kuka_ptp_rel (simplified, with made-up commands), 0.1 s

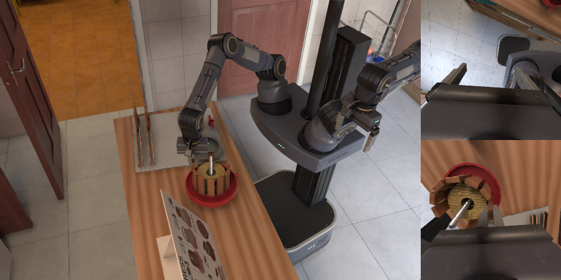R joints -20 59 5 66 -25 66 -22, 565 -1 163, 0 0 -100, 84 -53 0, 10. L joints -4 -33 -10 110 -25 100 -9, 180 360 404, 0 0 -100, 0 -100 0, 110. Torso joints 531. Base. Camera 1014 874 1233, -37 -62 -69, -85 52 0

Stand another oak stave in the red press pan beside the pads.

R: PTP_REL {A1 0.01, A2 0.26, A3 -0.01, A4 -0.29, A5 -0.01, A6 0.02, A7 -0.04}
R: GRIP(0.0)
